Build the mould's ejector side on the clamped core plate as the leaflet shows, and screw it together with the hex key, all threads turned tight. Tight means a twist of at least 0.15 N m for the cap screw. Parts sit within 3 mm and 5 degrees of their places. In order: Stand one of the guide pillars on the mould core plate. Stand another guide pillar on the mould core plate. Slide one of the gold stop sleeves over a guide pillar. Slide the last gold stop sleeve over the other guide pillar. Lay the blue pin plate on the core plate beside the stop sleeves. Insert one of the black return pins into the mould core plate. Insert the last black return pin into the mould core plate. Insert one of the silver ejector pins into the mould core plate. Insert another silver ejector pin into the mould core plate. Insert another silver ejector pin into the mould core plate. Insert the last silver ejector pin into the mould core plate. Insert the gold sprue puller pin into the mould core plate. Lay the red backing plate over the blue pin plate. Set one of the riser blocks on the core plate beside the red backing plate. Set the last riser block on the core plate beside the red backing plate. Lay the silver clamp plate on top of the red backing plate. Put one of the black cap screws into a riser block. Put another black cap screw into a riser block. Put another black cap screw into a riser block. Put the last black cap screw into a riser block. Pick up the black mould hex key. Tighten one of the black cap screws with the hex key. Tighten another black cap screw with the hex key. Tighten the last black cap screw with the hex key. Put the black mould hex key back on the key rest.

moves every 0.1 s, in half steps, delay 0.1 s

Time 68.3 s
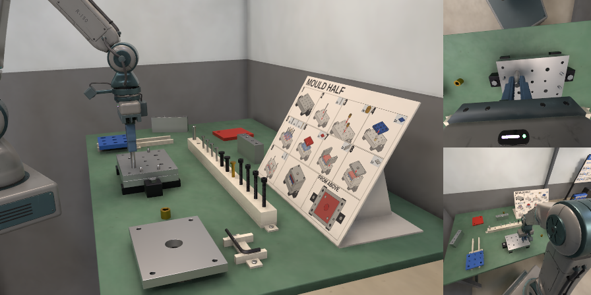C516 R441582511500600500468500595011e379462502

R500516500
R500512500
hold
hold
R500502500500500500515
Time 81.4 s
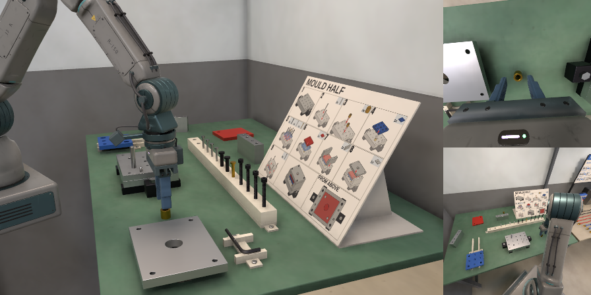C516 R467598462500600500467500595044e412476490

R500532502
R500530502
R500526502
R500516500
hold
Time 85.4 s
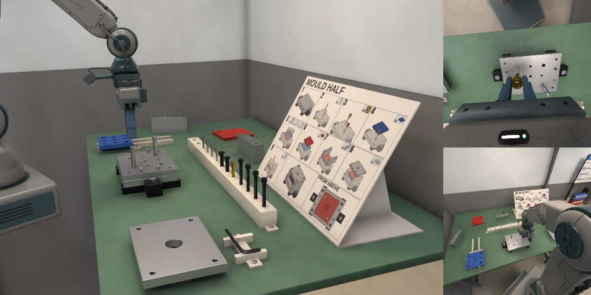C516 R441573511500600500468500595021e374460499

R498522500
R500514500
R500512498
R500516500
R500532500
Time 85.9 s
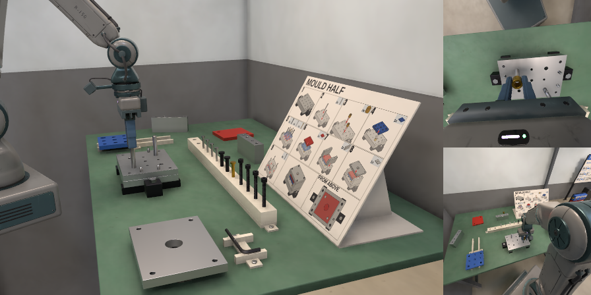C516 R441579511500600499468500595021e377461501

R500544500
R500550500
R500546500
R500536498
R500524498
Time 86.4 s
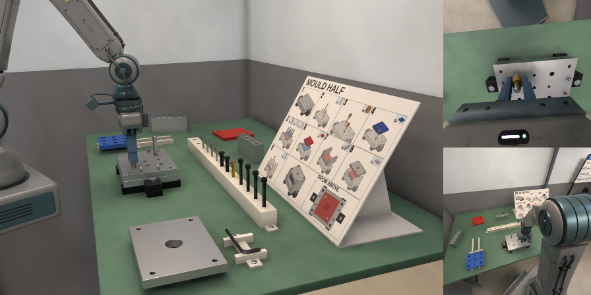C516 R441589511500600499468500595021e385464505

R498512500
hold
hold
hold
R500500500500500500510
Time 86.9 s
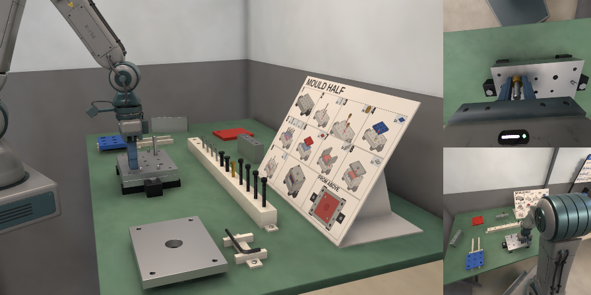C516 R441593511500600500468500595021e388465506

R500500500500500500509
hold
hold
R500496500500500500503
R500480500
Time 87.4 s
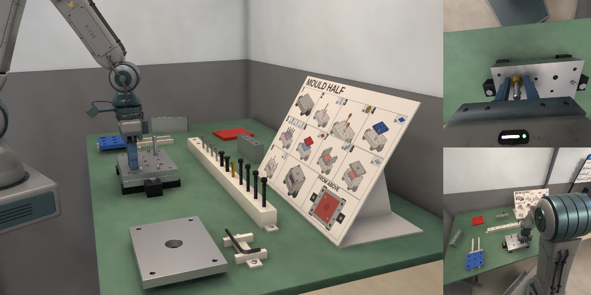C516 R441593511500600500468500595030e388465506

R502458500
R504432501
R509410504
R519398510502500498500
R532396517
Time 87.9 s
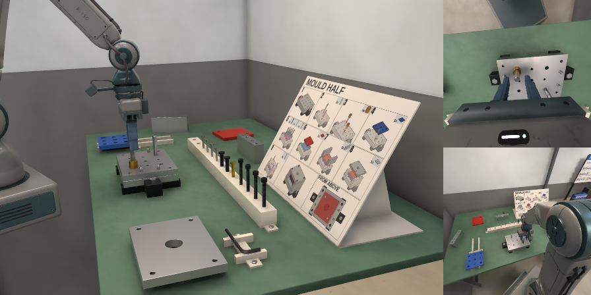C516 R442577511500600500468500595033e378461502

R553410527503500495500
R574430539502500491505
R590462548504500489500
R600486554504500489500
R606500555505500487500
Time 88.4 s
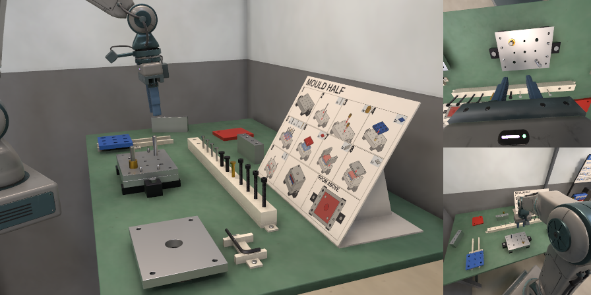C516 R459559520507600502468500595038e377461502

R606500555505500487506
R604500555505500487500
R606502555505500487500
R606502555505500485500
R606500555505500485500
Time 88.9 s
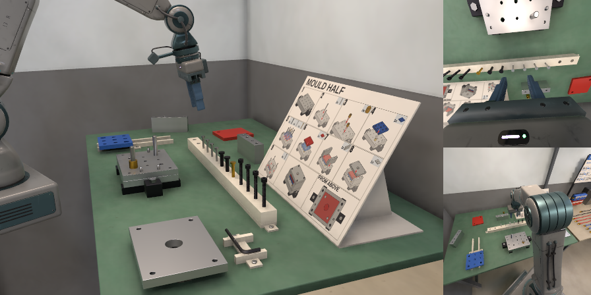C516 R486559534518598506468500595044e395468512

R606500555505500485500
R606502555505500487500
R606502555505500487500
R606502553505500485500
R604508553505500485500
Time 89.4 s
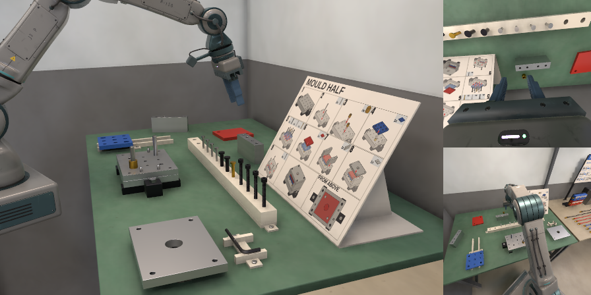C516 R513559548529595510468500595044e412480520

R599518552505500487500
R586548545506500489500
R569576534504500489500
R548598522502500491500
R532606516503500493500
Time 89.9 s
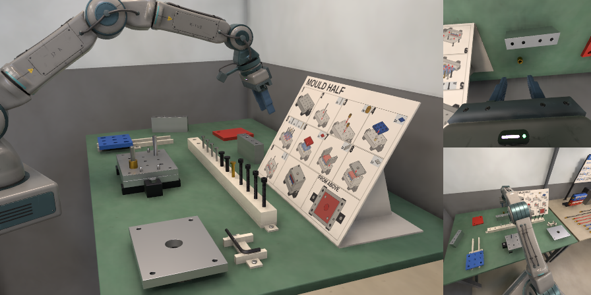C516 R535570559538592513468500595044e429499527

R518608508
R509602502
R504582501
R502556500
R500528500
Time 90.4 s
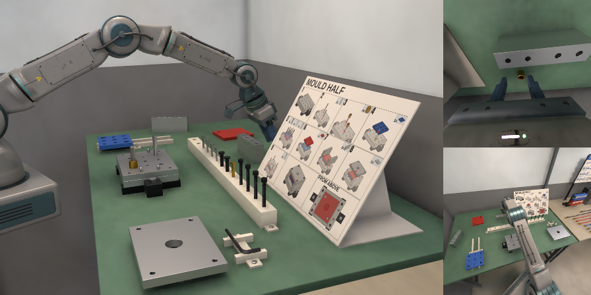C516 R539594561540591513468500595044e436512529

hold
hold
hold
hold
R506494507504500491500
R511490514506500480500
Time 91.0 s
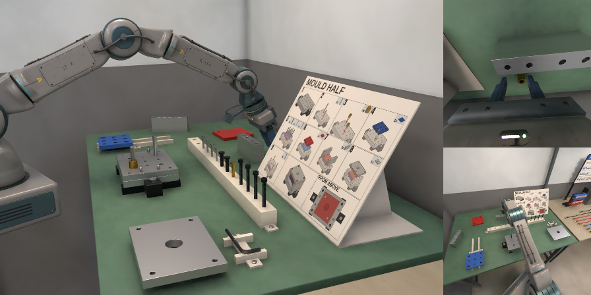C516 R539596561540591514468500595044e436513530

R512496516507500476500
R509504514507500478500
R506506509505500487500
R503502503
hold
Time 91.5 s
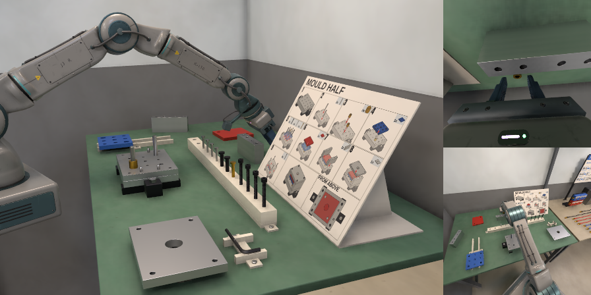C516 R541596564554582518468500595044e434510530

hold
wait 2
R509510502
R515520505
R520528506
R520526506
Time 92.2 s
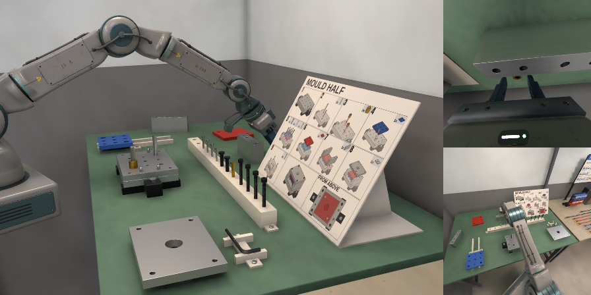C516 R543598565554582518468500595044e435512531

R517524504
R513522503
R509512502
hold
hold
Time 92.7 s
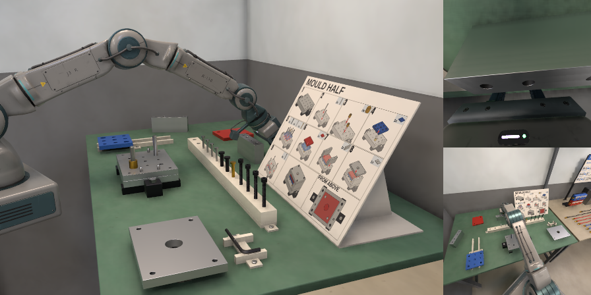C516 R547604566554582518468500595044e439520531

hold
R500500500500500500460
R500500500500500500460
R500500500500500500476
hold
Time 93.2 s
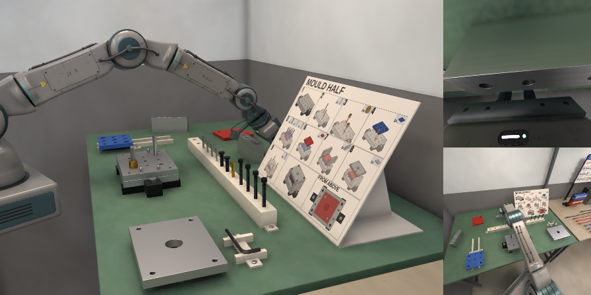C516 R547604566554582518468500595021e439520531

R500490500
R500472500
R500448500
R500430500
R500428502
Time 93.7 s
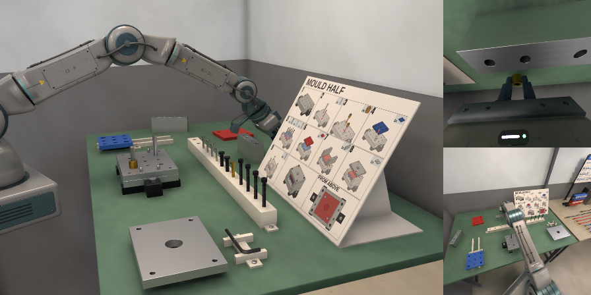C516 R547597566554582518468500595021e438517531

R500440500
R500462500
hold
hold
hold
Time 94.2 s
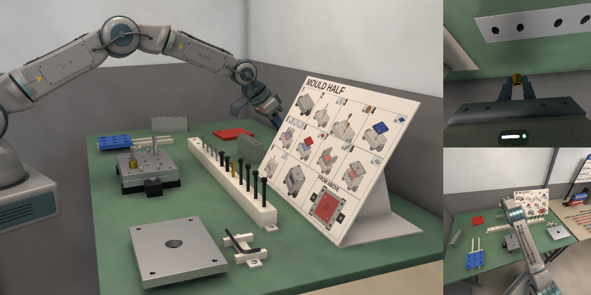C516 R547586566554582518468500595021e435512530

R498498500
R496498499500502500500
R490496500500504500500
R480496500500506500500
R469492499500508500500
R461490498500512500500e471460508
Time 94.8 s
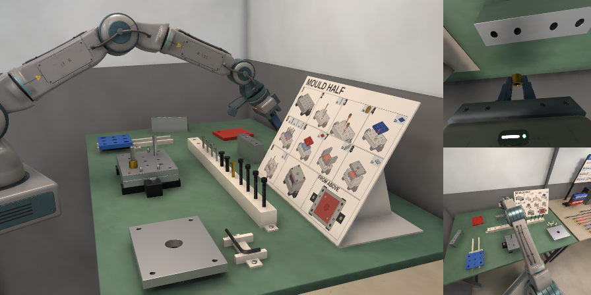C516 R545586566555582517470500595021e433509531

R450486497500516500500e463452508
R439486495500520500500e454448512
R426484492498522500500e444444514
R420482489498524502500e438442516
R413480486500524502500e433442513
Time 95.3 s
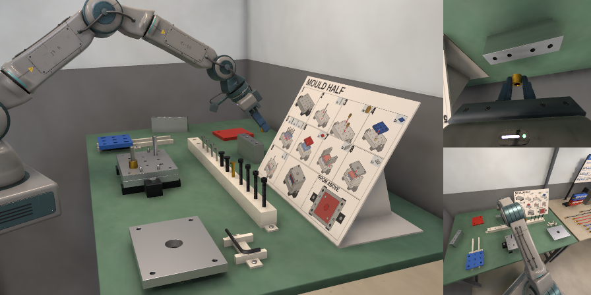C516 R531583565557582509485500599021e423497534

R408480483500526500500e430444509
R405480478500526500500e429446503
R402478474498526502500e430448497
R399480471498526502500e432448488
R397480467498526500500e434450478
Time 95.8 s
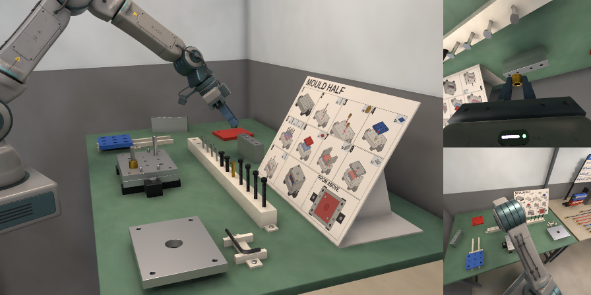C516 R507578560557582496507500600021e405482536

R394480464500526500500e437450465
R391482458500524502500e441452454
R387482453498524502500e442454443
R388482449498524502500e444458439
R394484447498522500500e446464440
